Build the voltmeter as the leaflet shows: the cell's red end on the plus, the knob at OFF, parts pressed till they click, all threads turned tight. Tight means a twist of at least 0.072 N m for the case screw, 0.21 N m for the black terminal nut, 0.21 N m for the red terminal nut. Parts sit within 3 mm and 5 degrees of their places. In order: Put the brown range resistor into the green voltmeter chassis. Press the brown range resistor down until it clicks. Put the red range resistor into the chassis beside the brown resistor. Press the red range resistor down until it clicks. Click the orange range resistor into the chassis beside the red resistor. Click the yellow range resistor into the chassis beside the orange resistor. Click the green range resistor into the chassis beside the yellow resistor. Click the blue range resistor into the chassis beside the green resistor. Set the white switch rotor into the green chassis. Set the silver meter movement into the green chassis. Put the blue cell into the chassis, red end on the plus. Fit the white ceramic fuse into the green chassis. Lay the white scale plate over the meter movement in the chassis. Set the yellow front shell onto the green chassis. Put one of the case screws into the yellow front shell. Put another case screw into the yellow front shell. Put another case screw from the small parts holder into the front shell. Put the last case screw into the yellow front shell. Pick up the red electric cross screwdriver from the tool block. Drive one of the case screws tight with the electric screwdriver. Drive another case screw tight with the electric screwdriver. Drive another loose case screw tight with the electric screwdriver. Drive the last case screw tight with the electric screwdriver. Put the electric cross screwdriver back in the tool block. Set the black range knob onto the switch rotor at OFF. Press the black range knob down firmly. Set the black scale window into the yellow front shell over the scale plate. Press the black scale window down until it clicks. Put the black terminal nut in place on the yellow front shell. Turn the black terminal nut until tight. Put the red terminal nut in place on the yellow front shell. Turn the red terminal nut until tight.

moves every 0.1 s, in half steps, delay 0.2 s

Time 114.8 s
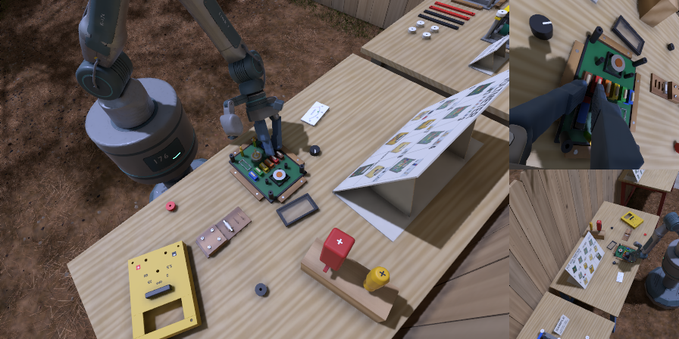C556 R490669372519578441427471438017e430536416

hold
R497498500
R496496498
R496490498
R496480498
R493466495502504499500
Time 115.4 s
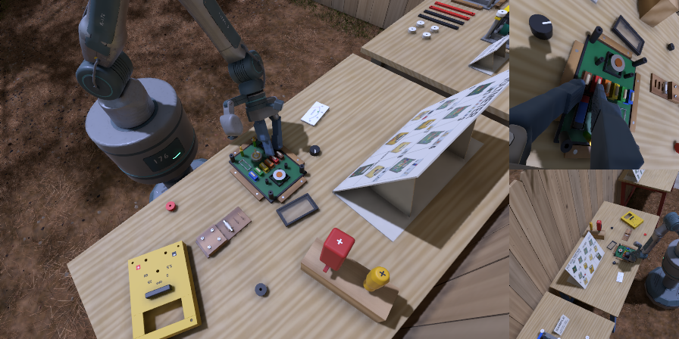C556 R490668371519578441427471438017e429535416

R486458483503512500500
R464464452511536504500
R443478425521562509500
R434490412527580506500
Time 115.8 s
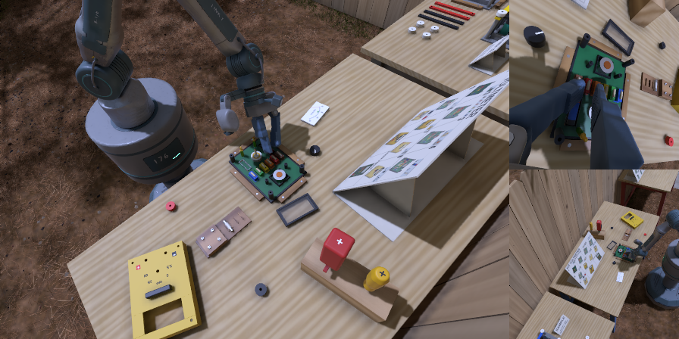C556 R486661367511581442420472447017e424532413

R432498412532588503528
R432502416534592499500
R435500418533592494500
R438500421531590489500
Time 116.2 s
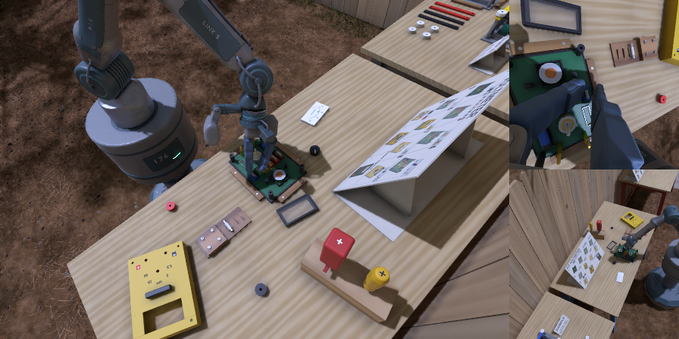C556 R472661348478592467403477499017e423535398

R442500419529588485500
R443502416524582481500
R448508418519572480500
R461518442513550487500
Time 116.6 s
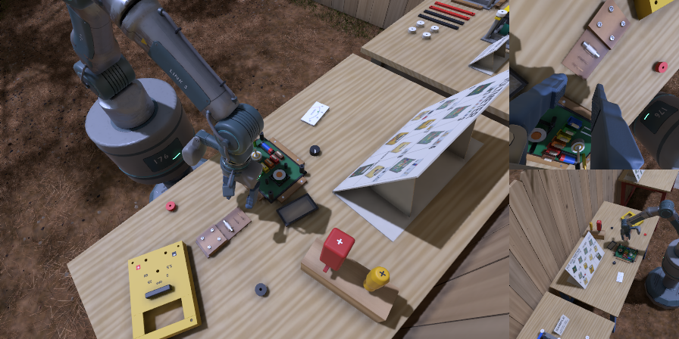C556 R460661330479598504420481556045e417539378

R478528469505526493500
R491520489500510497500
hold
hold
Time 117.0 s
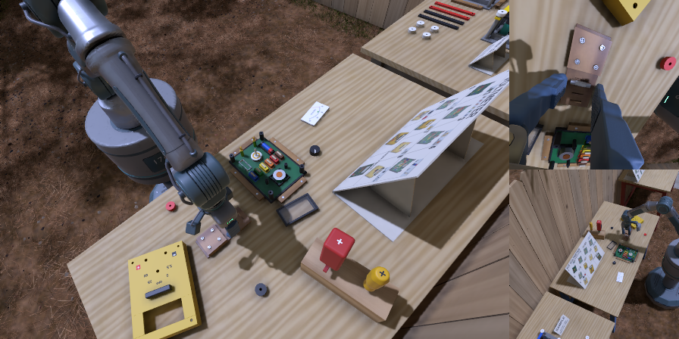C556 R454666321488598514435482574045e414543369

hold
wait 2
R500498503
R502498504
hold
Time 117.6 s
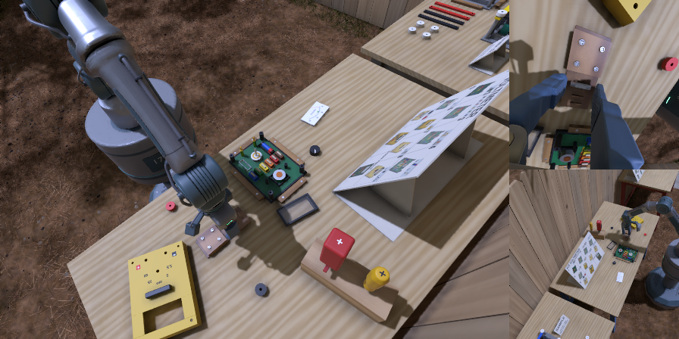C556 R454666321488598514435482574045e414543369

hold
hold
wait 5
R502512504
R505524507
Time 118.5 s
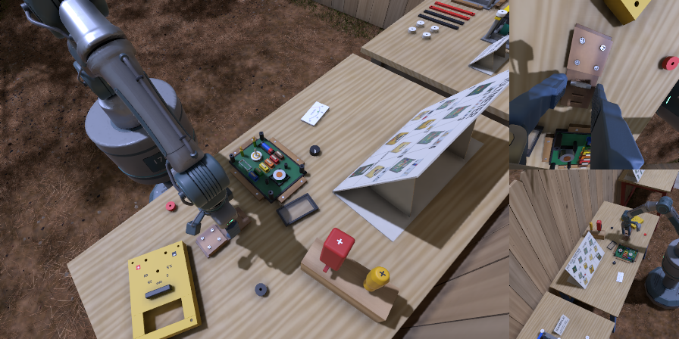C556 R455666321488598514435482574045e414543370

R503522505
R500514503
R497510503
R499508502
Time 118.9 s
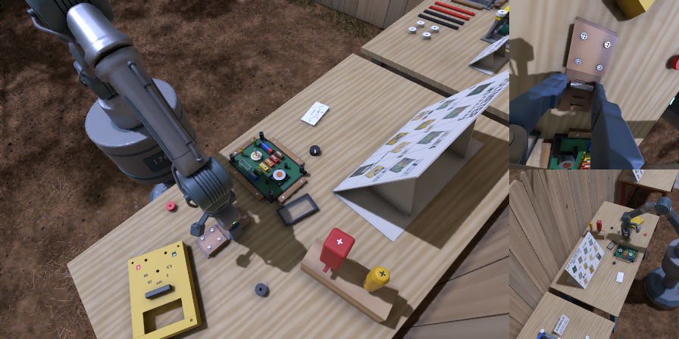C556 R455671322488598514435482574045e416545368

hold
hold
R499500502500500500483
hold
hold
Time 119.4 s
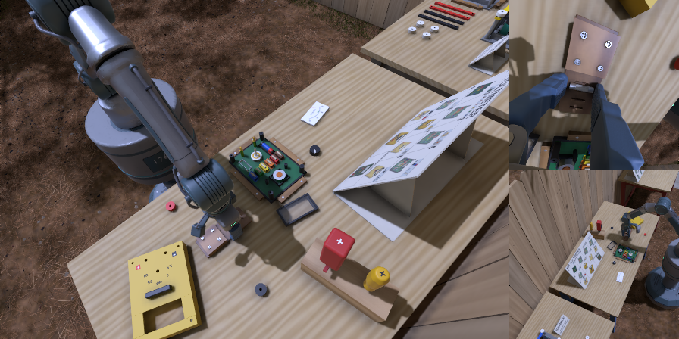C556 R455672322489598513435482574044e416545368

hold
hold
hold
R499474504
R499452513
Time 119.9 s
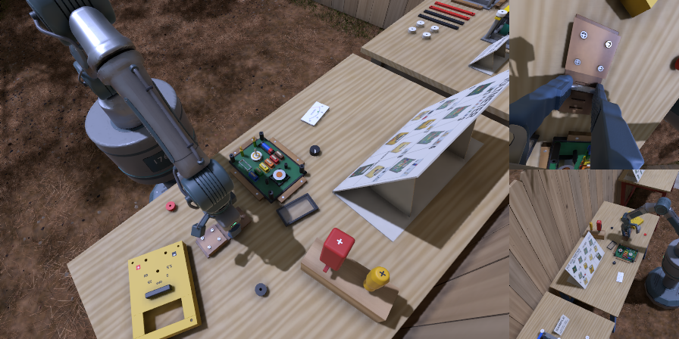C556 R455672322488598514435482574036e416545368

R509450550497500497500
R519462588495500496500
R523470610494500495500
R524474619492500493500
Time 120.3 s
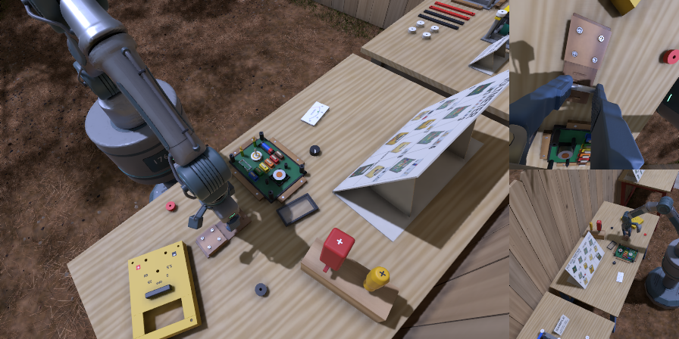C556 R457664329490599512435484574036e413537377

R524476619494500492500
R524480616494500492500
R520500602495502493500
R516522583498500496500
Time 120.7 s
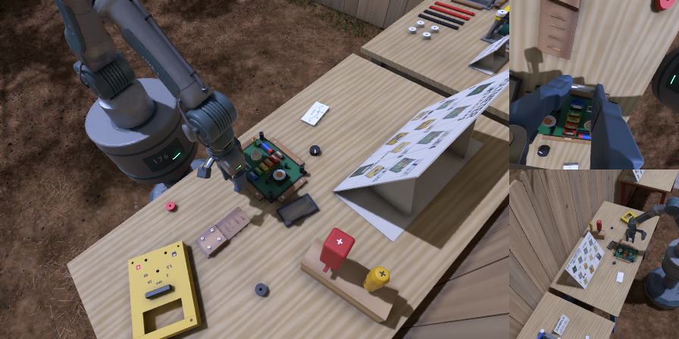C556 R463659358495600504434494575036e409528395

R509542545
R502548513501500498500
R499532502
hold
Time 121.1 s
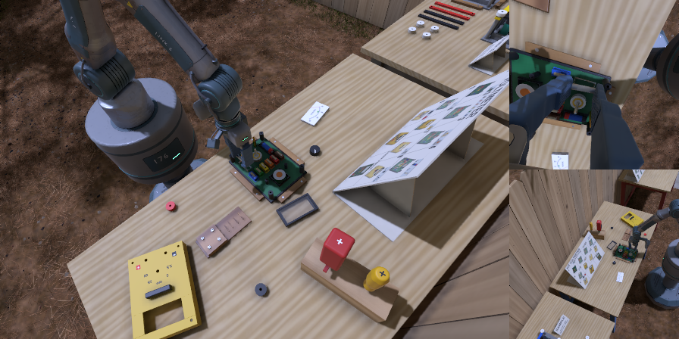C556 R465665369496600503434495575036e413529397

hold
hold
R498498499
hold
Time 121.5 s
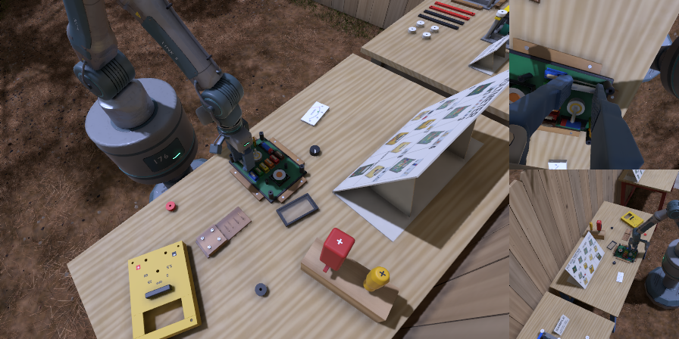C556 R465668369497600503435496576036e414530397

R497498497
hold
hold
hold
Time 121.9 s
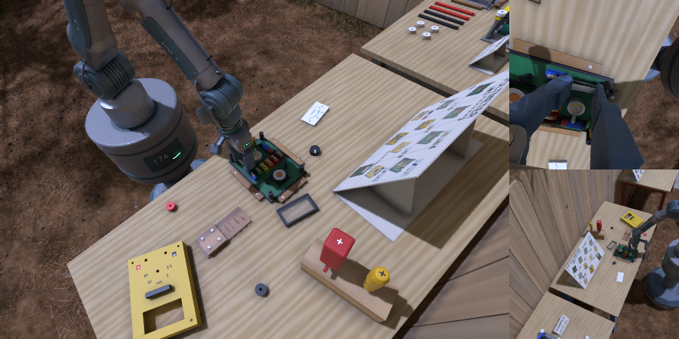C556 R465668369497600503435496575036e414530397

R497498500
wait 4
R502502507
R504506511
R503508508
R500508503
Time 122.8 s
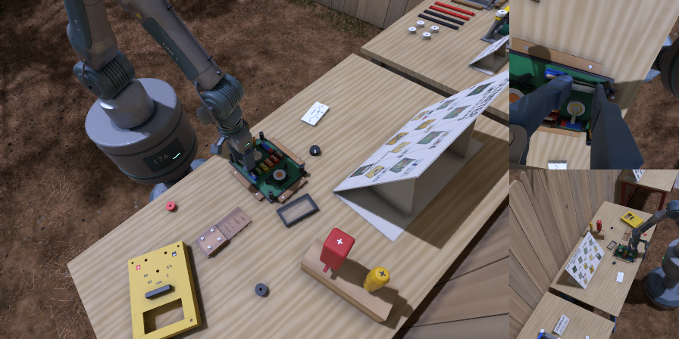C556 R466669370497600503435496575036e415530397

R497508500
R497506500
R497502500
hold
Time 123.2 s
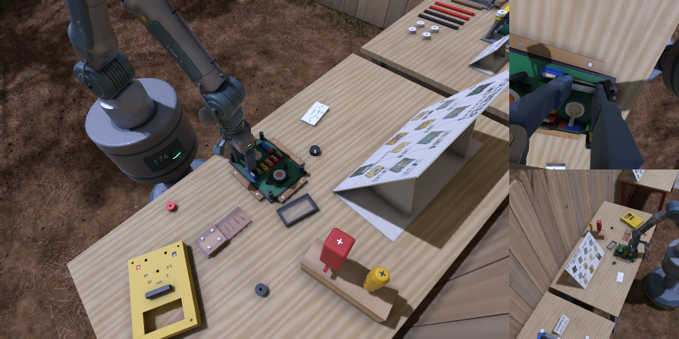C556 R466671370497600503435496575036e416531396

hold
hold
R497500500500500500510
R497500500500500500504
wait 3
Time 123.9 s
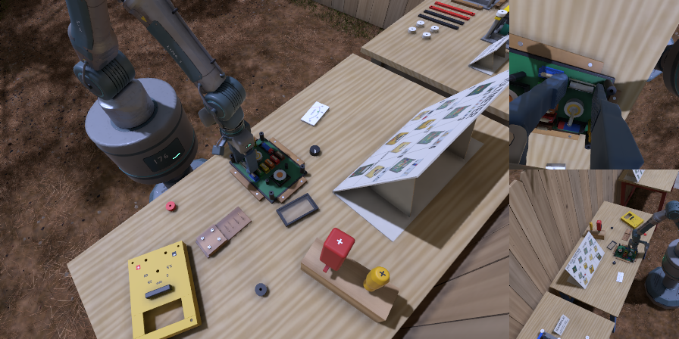C556 R466671370497600503435496575040e416531396

hold
R496498502
R495496503
R495492503
R496486502
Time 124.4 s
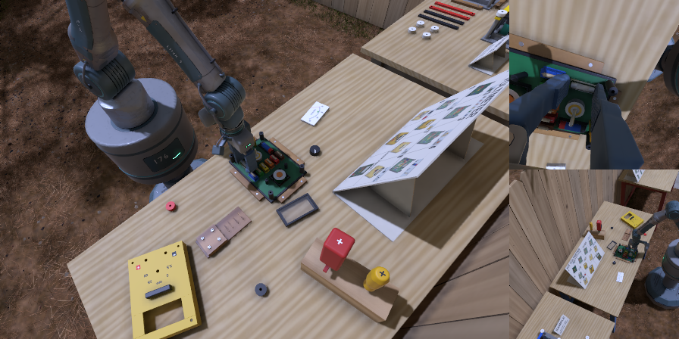C556 R466671370497600503435496575040e416531397

R497466500
R499442502
R500412503
R503394505500506500500
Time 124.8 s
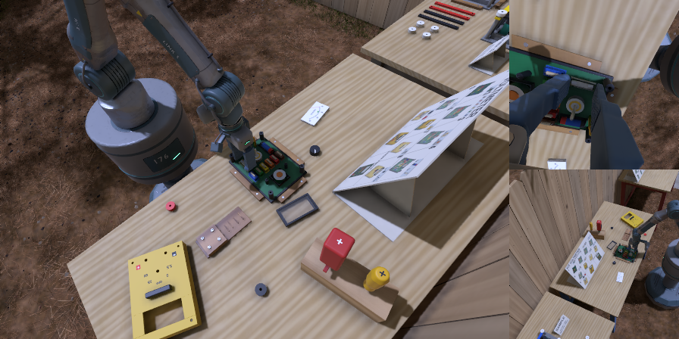C556 R466664370497600503435496575040e412528399

R521390515500524500500
R542402527502546501500
R562438538502568501500
R572476542503586499500
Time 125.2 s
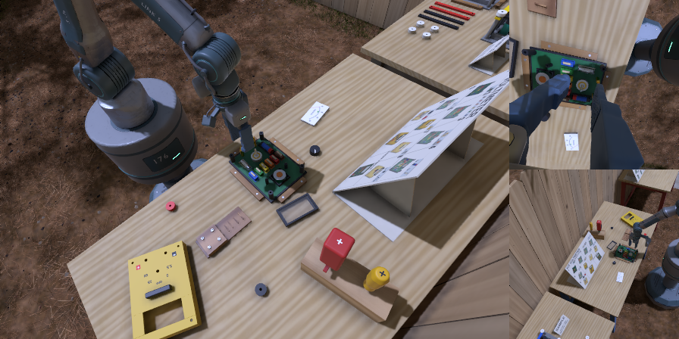C556 R471642374498600503449496586040e402523406

R574496545503592499500
R570498544502594498500
R565498542502594498500
R562498539503594495525
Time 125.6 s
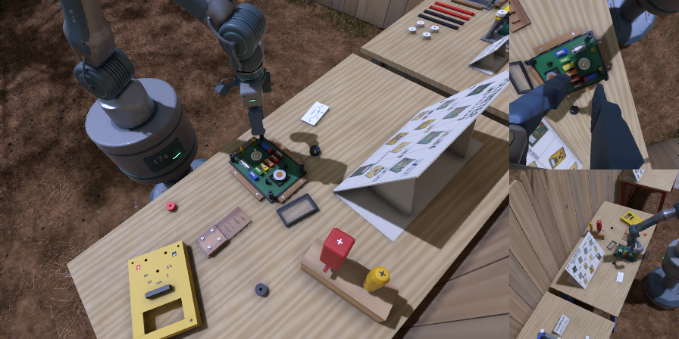C556 R486639383500600505515496599040e410525408

R563498538503592495500
R563498538503592496500
R563498539503594497500
R562498538503594497500
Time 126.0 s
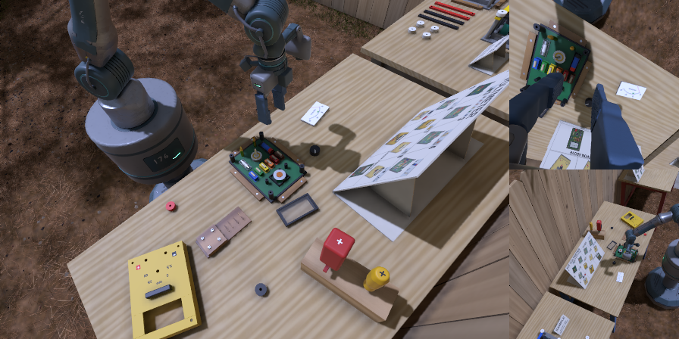C556 R501639391504600504576495565065e417529410

R563498539499592497500
R565496538499592496500
R570498541501592496500
R570506542502590496500
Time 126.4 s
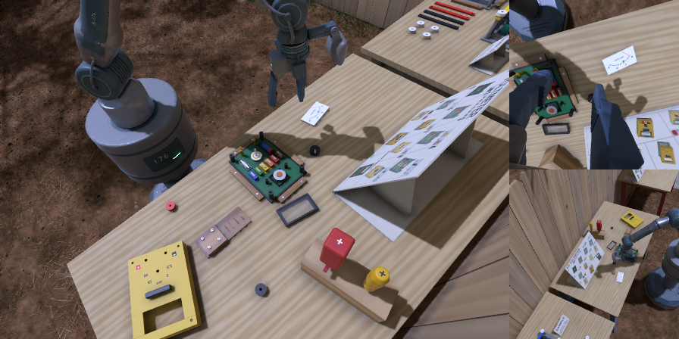C556 R515639399506600500600494500065e426533413

R564538541500578498500
R553574534499562498500
R534600521501538497500
R513604508501516497500
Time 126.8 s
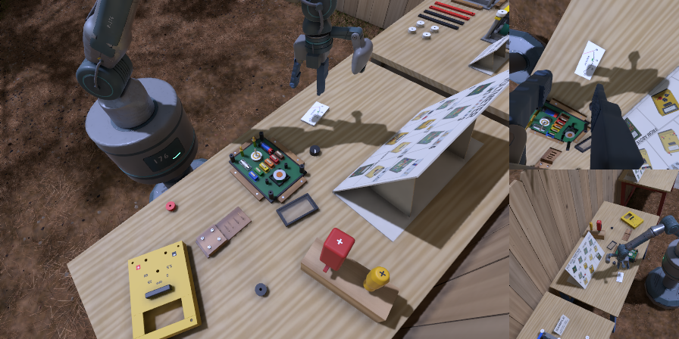C556 R531650409505600496581493441065e439544417

R498586501
R496562501
R497530500
hold
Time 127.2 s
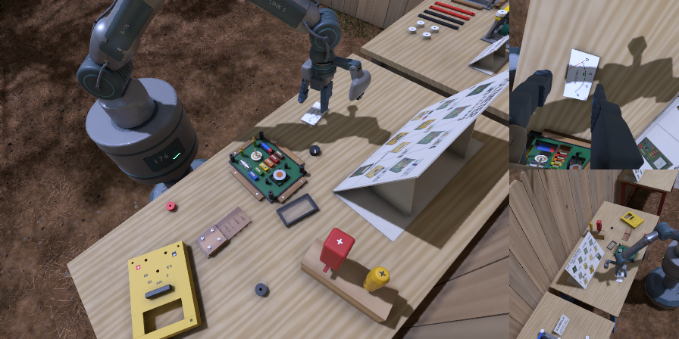C556 R532667409505600495578493438065e447552417

hold
hold
R497498500
hold
hold
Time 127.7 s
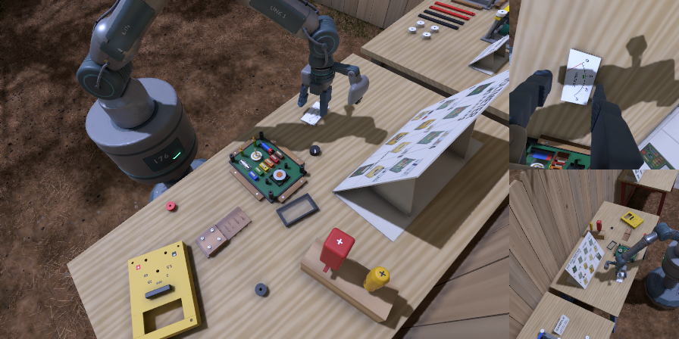C556 R532668409506600495578493438065e447552417

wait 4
R500510503
R502524506
R501522504
R498512501
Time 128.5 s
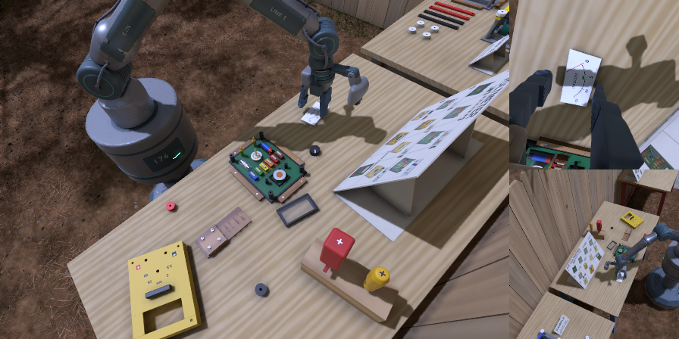C556 R532671410506600495578493438065e449554418

R496506501
R497506500
R498508501
R498508501
